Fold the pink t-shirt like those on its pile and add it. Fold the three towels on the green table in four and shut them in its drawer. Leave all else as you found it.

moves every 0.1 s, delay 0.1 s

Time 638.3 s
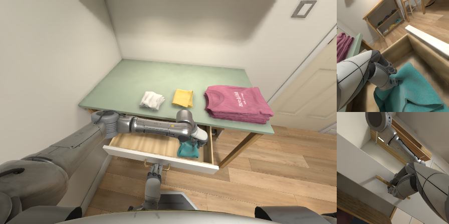C548 R480656299515550585509413549000t518546633i524554635m506550632r489554631e553640219 L537657329495600501401495516008t516466635i527442637m505441637r488443632e430594322 E500549

Rt502531484 Lt498511500i499481499m502483499r500486499
Rt502531484 Lt498512500i498484498m501486499r500491499
Rt502531484 Lt499509500i498494500m500496500r500495499
Rt502531484 Li499501500
Rt502531484 Lm500503500
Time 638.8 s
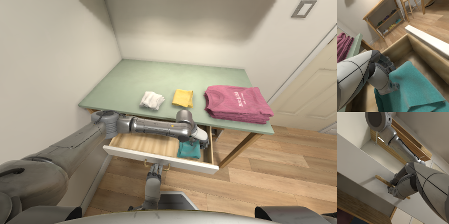C548 R480656299515550585509413549000t518546633i524554635m506550632r489554631e553640219 L537657329495600501401495516041t514477634i525420635m506421635r488423632e430594322 E500549

Rt502531484 L499499499
Rt502531484 Lt500502500m500499500
Rt502531484 L499498500t501492499i500504499m500501500r500504500
Rt502531484 L499498500t501483497i500508498m500504499r500505500
Rt502531484 L498498500t502476494i499512497m500507498
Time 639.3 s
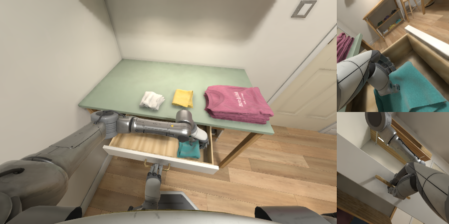C548 R480656299515550585509413549000t518546633i524554635m506550632r489554631e553640219 L537657329495600501401495516036t514476633i525425635m506423635r488424632e430594322 E500549

Rt502531484 L498498499t501483496r500503500
Rt502531484 L499497499t499494499i500504500m500503500r500504500
Rt502531484 L499497499t498503502i500500501r500504500
Rt502531484 Lt498505502i500499501r500504500
Rt502531484 L499498499t498505502i500499501m500501501r500504500
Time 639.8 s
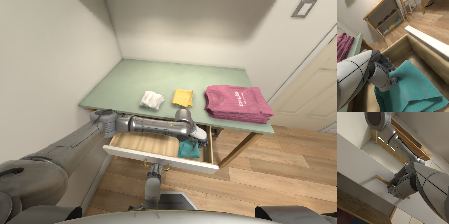C548 R480656299515550585509413549000t518546633i524554635m506550632r489554631e553640219 L536656329495600501401495516015t517462631i524432634m506429634r488431632e429594322 E500549

Rt502531484
Rt502531484 L500498499t499503501
Rt502531483 Lm500501500r500502500
Rt502531483 Lt499502501
Rt502531484
Rt502531484
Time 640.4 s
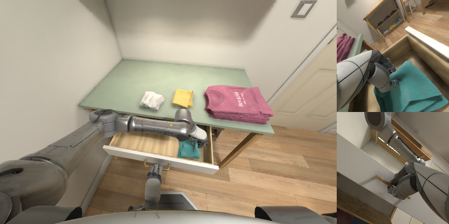C548 R480656299515550585509413549000t518546633i524554635m506550632r489554631e553640219 L536655329495600501401495516021t516468634i524431635m506431635r488435632e428593322 E500549

Rt502531484 L500497499r500501500
Rt502531484 L500493499
Rt502531484 L500487499
Rt502531484 L499482499
Rt502531484 L499478499
Rt502531484 L499475500
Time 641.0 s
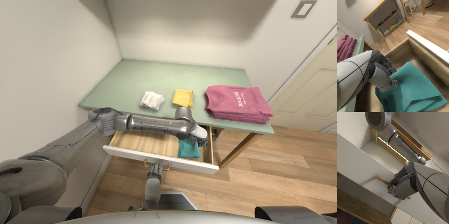C548 R480656299515550585509413549000t518546633i524554635m506550632r489554631e553640219 L536650329495600501401495516021t515468634i524432635m506431635r488436632e427590324 E500549

Rt502531484 L497474500t500503500i501496500m500497500r500491500
Rt502531484 L494474500t499506500i501493500m500493500r500488500
Rt502531484 L493474499t499507500i500492500r500488499
Rt502531484i496481490 L492477500
Rt502531484 L492482500
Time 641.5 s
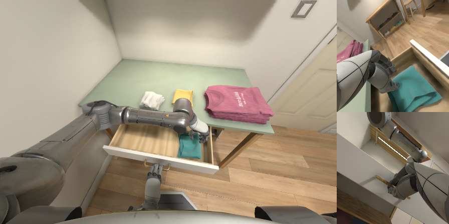C548 R480656299515550585509413549000t518546633i524554635m506550632r489554631e553640219 L534638329495600501401495516032t515473634i525425635m506425635r488425632e425584327 E500549

Rt502531484 L494486499r500499500
Rt502531484i495482491 L496491499
Rt502531484
Rt502531484 L500498499
Rt502531484
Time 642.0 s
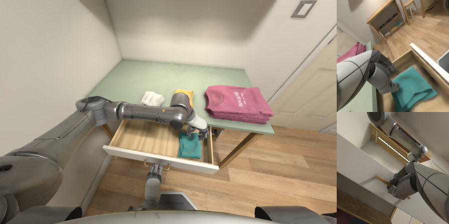C548 R480656299515550585509413549000t518546633i525554635m506550632r489554631e553640219 L531631329495600501401495516036t514475634i524423635m506424635r488423631e422581328 E500549

Rt502531484
Rt501520492i497489495m500497499r500498499 L497498500
Rt500503499i499498499m500499500r500499500 L488496502
R500497498t500499500i500501500m500501500r500501500 L477492504
L466488508500499500500
Ri500501500m500502500r500502500 L459485511
